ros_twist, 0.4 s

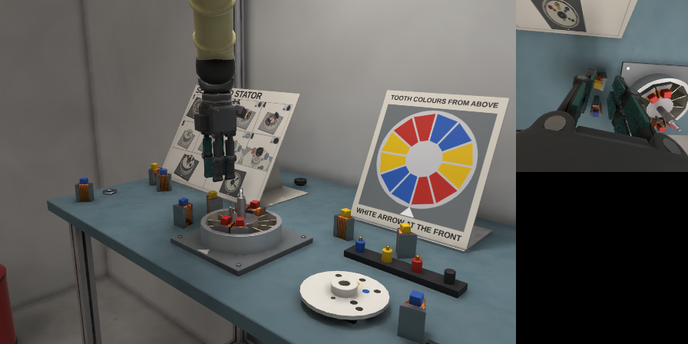R 720 -76 107, 0 -1 -100, -21 -98 1, 31. Base. Camera 92 -854 368, 67 70 -26, 72 -69 0

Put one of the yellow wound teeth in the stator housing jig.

twist: {linear: {x: -0.002, y: 0.008, z: -0.016}, angular: {x: 0.02, y: 0.00, z: 0.01}}
gripper: {position: 0.031}
cmd_vel: {linear: {x: 0.000, y: 0.000}, angular: {z: 0.000}}
